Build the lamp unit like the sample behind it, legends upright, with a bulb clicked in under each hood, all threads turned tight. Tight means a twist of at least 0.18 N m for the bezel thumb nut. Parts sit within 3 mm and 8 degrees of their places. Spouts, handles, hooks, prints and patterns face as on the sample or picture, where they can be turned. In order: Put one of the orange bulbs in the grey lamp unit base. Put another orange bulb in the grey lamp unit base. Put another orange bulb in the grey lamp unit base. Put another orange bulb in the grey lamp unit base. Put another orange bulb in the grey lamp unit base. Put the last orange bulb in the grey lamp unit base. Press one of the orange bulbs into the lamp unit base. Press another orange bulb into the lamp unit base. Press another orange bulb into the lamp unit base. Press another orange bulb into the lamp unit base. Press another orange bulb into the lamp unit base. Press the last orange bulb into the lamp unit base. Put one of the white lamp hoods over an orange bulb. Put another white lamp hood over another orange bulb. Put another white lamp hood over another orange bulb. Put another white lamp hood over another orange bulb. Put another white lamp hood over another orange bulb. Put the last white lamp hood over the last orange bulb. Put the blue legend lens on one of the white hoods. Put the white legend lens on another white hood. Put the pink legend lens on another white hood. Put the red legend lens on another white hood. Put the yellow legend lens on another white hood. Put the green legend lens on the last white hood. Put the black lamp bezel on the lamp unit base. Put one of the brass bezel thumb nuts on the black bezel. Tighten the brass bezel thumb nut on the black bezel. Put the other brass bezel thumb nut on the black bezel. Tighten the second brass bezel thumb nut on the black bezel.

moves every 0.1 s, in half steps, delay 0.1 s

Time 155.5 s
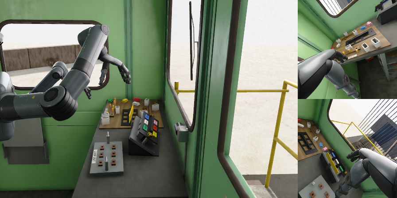C518 R463573530500600500590501543096t517487622i529606624m506607625r482607621e432569443 L392626635500600501410501457096t517513622i529394623m506393625r482393621e303637612

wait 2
Lr501511502
Lr504542495
Lr505563468
Lr504553450
Lr501526455
hold
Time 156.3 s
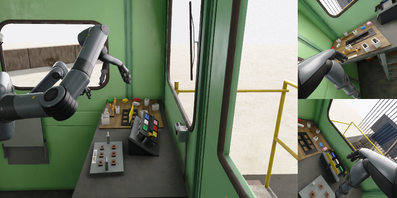C518 R463573530500600500590501543096t517487622i529606624m506607625r482607621e432569443 L392626635500600501410501457096t517513622i529394623m506393625r487459584e303637612

Lr500502492
Lm500501500r500500495
L500496500t500494502i499506501m500506500
L500492500t500489502i499511501m500512500
L500492500t500488502i499511501m500512500
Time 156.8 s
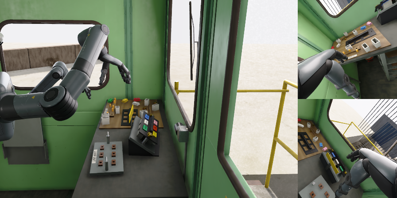C518 R463573530500600500590501543096t517487622i529606624m506607625r482607621e432569443 L392626635501600501410501457096t517510623i529398624m506396625r487460567e304637613

Lt500488500i499512500m500512500
Lt500490500i499512500m500512500
Lt500491499i499511500m500512500
Lt500489500i499511500m500512500
Lt500489500i499512500m500512500
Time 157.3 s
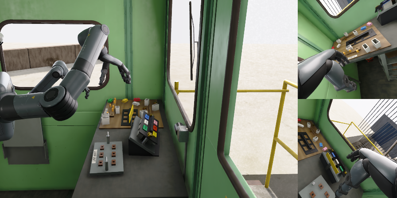C518 R463573530500600500590501543096t517487622i529606624m506607625r482607621e432569443 L392625635500600501410501457063t517494624i527415625m506414625r487460567e304637613

Lt500489500i499512500m500512500
R500496500 L500496500t500490500i499512500m500512500
R500486500e500486500 L500486500t500491500i499506500m500505500e500486500
R500470500e500470500 L500470500i500502500m500502500e498470498
R498454498e500456500 L498454500t500491498i499507498m500506498r500500499e500456500
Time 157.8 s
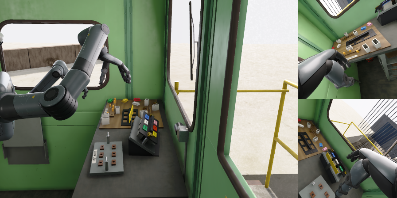C518 R463570530500600499590501543096t517487622i529606624m506607625r482607621e432565443 L392623635500600501410501457030t517478624i525432625m506431625r487460567e304633613

R498446498e500452502 L498446498t499500500i500502500m500501500e505452503
R500448500e500452502 L500448498t500498500i500502500m500501500e505454503
R500456500e500456500 L500456500t502482495i499508498m500507497r500499498e502456502
R500458500e500458500 L500458500t500499500i500499500m500500501r500500501e500458500
R500464500e500462498 L500464500t500502501m500499501r500500501e495460497
